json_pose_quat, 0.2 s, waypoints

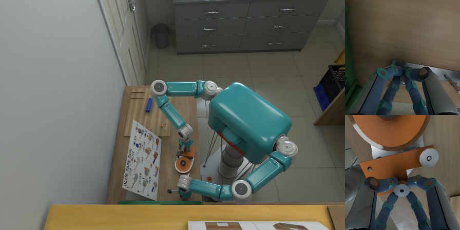R 326 -187 78, -1 0 -100, -24 -97 1, 25, tips 0 -19 123, 19 0 123, 0 19 123, -20 0 123. L 523 21 25, 0 0 -100, 20 -98 0, 1, tips 0 8 123, 8 0 123, 0 -6 123, -6 0 123. Camera 773 310 1476, -33 -44 -83, -75 66 -5
{"right": {"position": [0.326, -0.187, 0.078], "rotation": [0.003, 0.993, -0.119, -0.004], "gripper": 0.025, "thumb": [0.000, -0.019, 0.123], "index": [0.019, 0.000, 0.123], "middle": [0.000, 0.019, 0.123], "ring": [-0.020, 0.000, 0.123]}, "left": {"position": [0.523, 0.021, 0.025], "rotation": [0.001, -0.995, -0.099, 0.000], "gripper": 0.001, "thumb": [0.000, 0.008, 0.123], "index": [0.008, 0.000, 0.123], "middle": [0.000, -0.006, 0.123], "ring": [-0.006, 0.000, 0.123]}}

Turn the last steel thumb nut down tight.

{"right": {"rotation": [0.005, 0.911, -0.412, -0.004], "gripper": 0.007, "thumb": [0.000, -0.015, 0.123], "index": [0.014, 0.000, 0.123], "middle": [0.000, 0.014, 0.123], "ring": [-0.016, 0.000, 0.123]}, "left": {"position": [0.523, 0.021, 0.024], "gripper": 0.000, "thumb": [0.000, -0.003, 0.117], "index": [-0.008, -0.004, 0.113], "middle": [-0.003, 0.006, 0.116], "ring": [0.005, -0.002, 0.117]}}
